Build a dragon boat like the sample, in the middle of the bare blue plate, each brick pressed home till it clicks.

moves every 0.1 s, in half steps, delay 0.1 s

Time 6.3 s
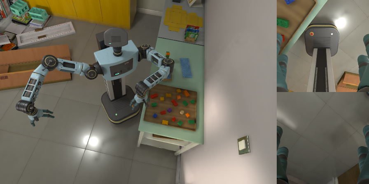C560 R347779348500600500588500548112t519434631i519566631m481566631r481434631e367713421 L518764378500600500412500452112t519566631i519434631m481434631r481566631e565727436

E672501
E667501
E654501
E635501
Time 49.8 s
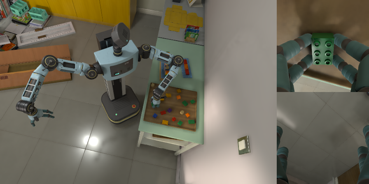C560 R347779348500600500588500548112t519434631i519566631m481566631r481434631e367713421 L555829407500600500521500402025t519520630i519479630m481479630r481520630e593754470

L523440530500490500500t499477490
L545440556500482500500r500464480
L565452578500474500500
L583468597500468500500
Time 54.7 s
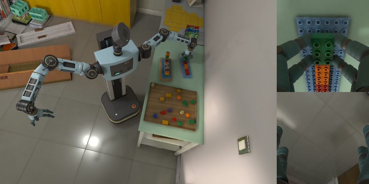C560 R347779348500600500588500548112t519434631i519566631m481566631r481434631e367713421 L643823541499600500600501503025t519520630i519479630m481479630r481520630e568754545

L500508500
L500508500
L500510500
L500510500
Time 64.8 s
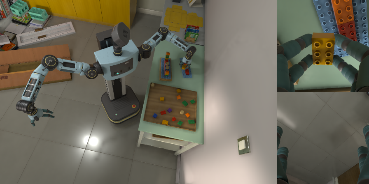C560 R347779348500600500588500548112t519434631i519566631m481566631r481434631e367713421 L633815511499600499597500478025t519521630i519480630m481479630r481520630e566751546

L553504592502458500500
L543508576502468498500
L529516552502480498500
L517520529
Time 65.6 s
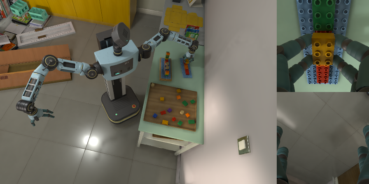C560 R347779348500600500588500548112t519434631i519566631m481566631r481434631e367713421 L643819529500600500600500503025t519521630i519480630m481479630r481520630e569752544

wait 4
L500500498
hold
hold
L500502498500498500500
L500504498500498502500
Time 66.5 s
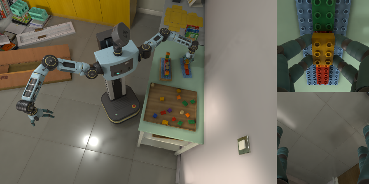C560 R347779348500600500588500548112t519434631i519566631m481566631r481434631e367713421 L643820528500600500600500503025t519521630i519480630m481479630r481520630e569752544

L500508498
L500512500500498502500
L500514500
L500516502
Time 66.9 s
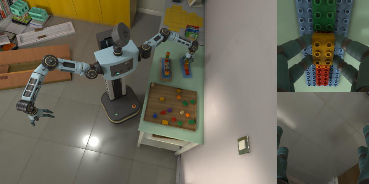C560 R347779348500600500588500548112t519434631i519566631m481566631r481434631e367713421 L643821528499600500600501504025t519521630i519480630m481479630r481520630e570752543

L500514502
L500512502
L498510500
L500510500
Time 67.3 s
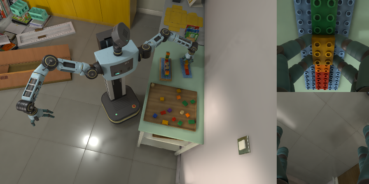C560 R347779348500600500588500548112t519434631i519566631m481566631r481434631e367713421 L643824529499600500600501504025t519521630i519480630m481479630r481520630e570752543

L500510500
L500510500
hold
hold
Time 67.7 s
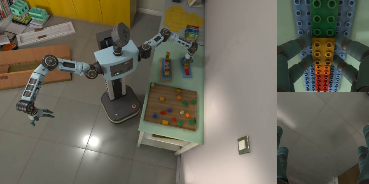C560 R346779348500600500588500548112t519434631i519566631m481566631r481434631e367713421 L643825528499600500600501504025t519521630i519480630m481480630r481521630e571752543

hold
L500512500
L500518500
L500524500
L500528502e500512498
L500526502
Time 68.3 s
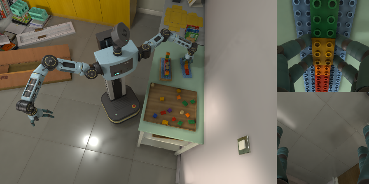C560 R346779348500600500588500548112t519434631i519566631m481566631r481434631e367713421 L643825528499600500600501504024t519521630i519480630m481480630r481521630e571753543

hold
hold
L500524502500500502500
hold
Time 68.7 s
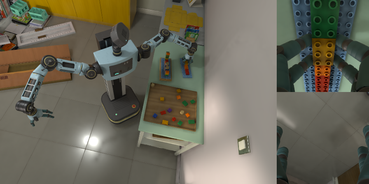C560 R346779348500600500588500548112t519434631i519566631m481566631r481434631e367713421 L643826528500600499600500504024t519522629i519481630m481480630r481521630e571754542

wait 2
L500514500
L500504498t500482493i500528486m500528486r500471486
L500500498t500494498i500510497m500510497r500489497
L500498498t500501500i500499500m500499500r500501500
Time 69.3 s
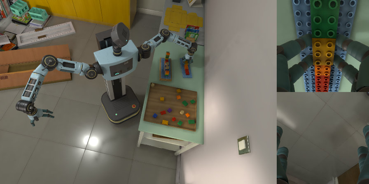C560 R346779348500600500588500548112t519434631i519566631m481566631r481434631e367713421 L643825528499600500600501504025t519522630i519480630m481480630r481521630e570753543

Lt500503500i500497500m500497500r500503500
L500496498t500504500i500496500m500496500r500505500
L500486498
L500472498i500496500m500496500r500503500
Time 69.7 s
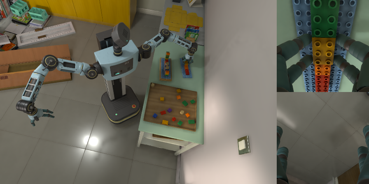C560 R347779348500600500588500548112t519434631i519566631m481566631r481434631e367713421 L643825528499600500600501504034t519526630i519476630m481476630r481526630e570753543

L499456490t500502501i500496501m500496501r500503501
L500448474498498500500t500502501i500496500
L501452442496494500500t500502501m500497500
L504462409494490501500i500498500m500498500r500501500e515498487
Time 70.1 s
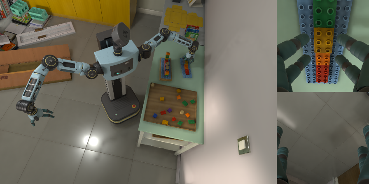C560 R347779348500600500588500548112t519434631i519566631m481566631r481434631e367713421 L643817524499600499600501505040t519528631i519472630m481472631r481529631e570751543

L505478383494488499500e526504478
L504490367492486499500i500499501
L505498359492484499500
L505502357490484499500
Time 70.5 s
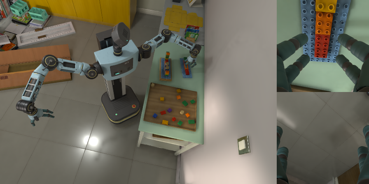C560 R347779348500600500588500548112t519434631i519566631m481566631r481434631e367713421 L644815504500600495599500513042t519529631i519471631m481471631r481529631e575752539

L505504359490484499500
L503506357490484499500
L503506357490484499500
L503506357490484497500
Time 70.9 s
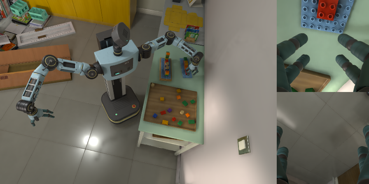C560 R347779348500600500588500548112t519434631i519566631m481566631r481434631e367713421 L645816478502599490597501523042t519529631i519471631m481471631r481529631e583750530

L505504357490484497500
L503504359490484497500
L503504359490484497500
L503504359489484495500
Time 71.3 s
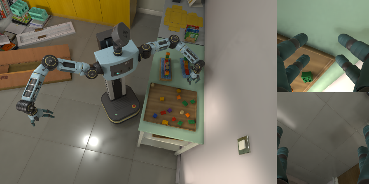C560 R347779348500600500588500548112t519434631i519566631m481566631r481434631e367713421 L646816454504599485595501532042t519529631i519471631m481471631r481529631e590750518

L503504359489484495500
Re500500502 L503504359489484495500e529494403
L504504363489484495500
L504502371491484495500
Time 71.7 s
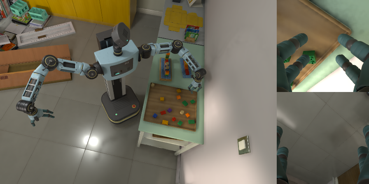C560 R347779348500600500588500548112t519434631i519566631m481566631r481434631e366713421 L646817434507598481592501539042t519529631i519471631m481471631r481529631e595749503

L504502389493486495500
L504502407494490497500
L504502433
L502500456
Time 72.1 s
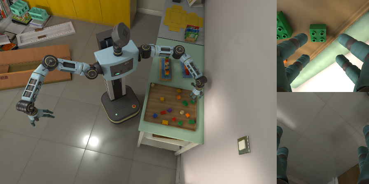C560 R347779348500600500588500548112t519434631i519566631m481566631r481434631e366713421 L647818417510597479589500545042t519529631i519471631m481471631r481529631e596749489

L500500476
hold
hold
hold
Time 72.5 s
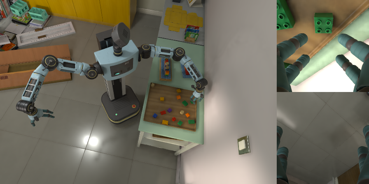C560 R347779348500600500588500548112t519434631i519566631m481566631r481434631e366713421 L647818414511597478589500545042t519529631i519471631m481471631r481529631e596750486

hold
hold
hold
L501498506
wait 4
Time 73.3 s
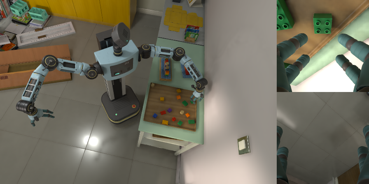C560 R347779348500600500588500548112t519434631i519566631m481566631r481434631e366713421 L647818414511597478589500545042t519529631i519471631m481471631r481529631e596750487

L500508500
L500518498500498500500
L500532498
L500542498500498498500
L500546500
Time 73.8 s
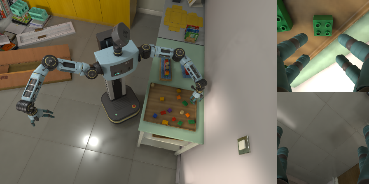C560 R347779348500600500588500548112t519434631i519566631m481566631r481434631e366713421 L647823414511597479589500546042t519529631i519471631m481471631r481529631e596751485

L500544500t500495500i500506500m500505500r500494500
L500534500t500498500i500504499m500503500r500496499
L500526502t500489497i500518495m500517496r500483495
Lt500496500i500505500m500504500r500495500
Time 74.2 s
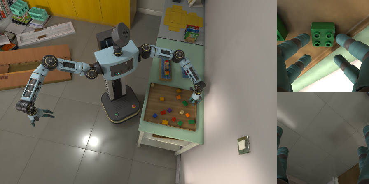C560 R347779348500600500588500548112t519434631i519566631m481566631r481434631e366713421 L647829414511597479589500546031t519524630i519477630m481476630r481523630e596753483

L498506502t500497501i500503501m500503501
Lt500503501i500497501m500501502r500500502
Lt500491497i500515495m500514496r500487496
Lt500481492i500530486m500528486r500472487
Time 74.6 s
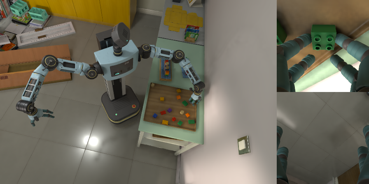C560 R347779348500600500588500548112t519434631i519566631m481566631r481434631e366713421 L647829414512597479589500546028t519523631i519479631m481483630r481517630e596754483

L500496502t500474488i500538478m500534478r500466479
L500486502t500476489i500535480m500523485r500477485
L501472506t500476490i500536480m500520488r500480488
L498462522t500477491i500535481m500518489r500481489
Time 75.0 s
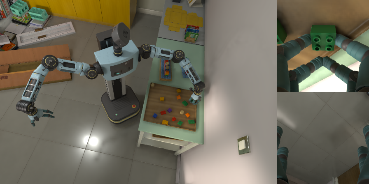C560 R347779348500600500588500548112t519434631i519566631m481566631r481434631e366713421 L647828414512597479589500546025t519521629i519480630m481495625r481505625e596753484

L498458544500502500500t500478492i500535482m500518490r500482490
L497462577500508500500t500479492i500534483m500517490r500483490
L495468605500512500500i500533484m500517491
L493476627500516502500t500480493i500532485m500516491r500484491
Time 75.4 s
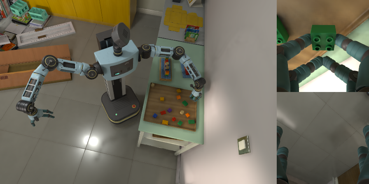C560 R347779348500600500588500548112t519434631i519566631m481566631r481434631e366713421 L647821426511597478591499542025t519521630i519480630m481495626r481505626e596751495

L492482637500518502500i500531485m500515492r500485492
L493486641500520502500t500481493m500514492r500486492
L493488641500520502500t500482494i500529487m500513493r500487493
L493488643500520500500
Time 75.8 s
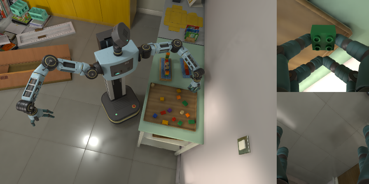C560 R347779348500600500588500548112t519434631i519566631m481566631r481434631e366713421 L646819446509597477594500534025t519521630i519480631m481495626r481505626e592750514

L493488643500520500500t500483494i500528487m500512493r500488493e448506593
L493488643500520500500i500528488m500512494r500488494
L493490643500520502500
L493490643502520502500i500527488m500511494r500489494
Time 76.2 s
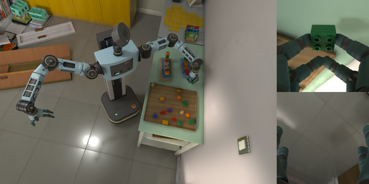C560 R347779348500600500588500548112t519434631i519566631m481566631r481434631e367713421 L645817469506597476597499523025t519521630i519480631m481494626r481506626e583751530

L493490641502520502500t499484495e447506561
L493490641502518500500i500526489m500510495r500490495e445508557
L493490639500518500500e450510549
L494492635500518500500e455506540
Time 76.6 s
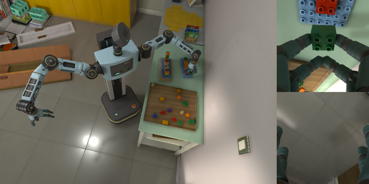C560 R347779348500600500588500548112t519434631i519566631m481566631r481434631e366713421 L644816492504597476599499513025t518521630i519480631m481494626r481506626e574752540

L493494625500516500500e465502531
L495500605502514500500t501485495i500525489m500509495r500491495e472502523
L496504585i500524490m500509496e479504516
L497512555502506500500r500492496
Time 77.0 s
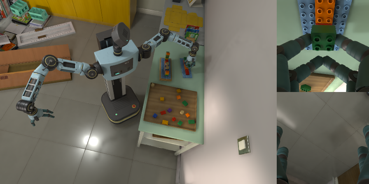C560 R347779348500600500588500548112t519434631i519566631m481566631r481434631e367713421 L643815510502597475600499504025t519521630i519480631m481494626r481506626e569753544

L499516530
L499518512
L500514502
L500508500t499486496m500508496
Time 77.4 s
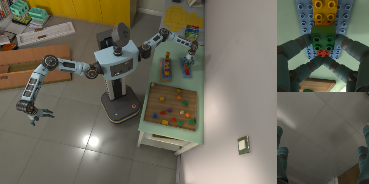C560 R347779348500600500588500548112t519434631i519566631m481566631r481434631e367713421 L643818514501597476600499503025t519521630i519480631m481494627r481506627e569753544

hold
hold
Lt500486496i500523491r500493496
Lm500507496
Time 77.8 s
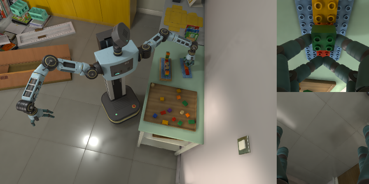C560 R347779348500600500588500548112t519434631i519566631m481566631r481434631e367713421 L643818514501597476600499503026t518522630i519480631m481494627r481506627e569753544

Lt500487496i500522491r500493497
Lm500506497r500494497
Li500521492
L500500498
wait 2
L500504498500498502500
L502506498
L502510498
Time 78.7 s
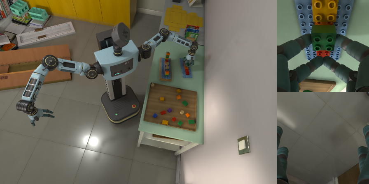C560 R347779348500600500588500548112t519434631i519566631m481566631r481434631e367713421 L643819514501597476600500504026t518522630i519480631m481494627r481506627e569753544

L502512500
L500514502
L500516504
L500514502
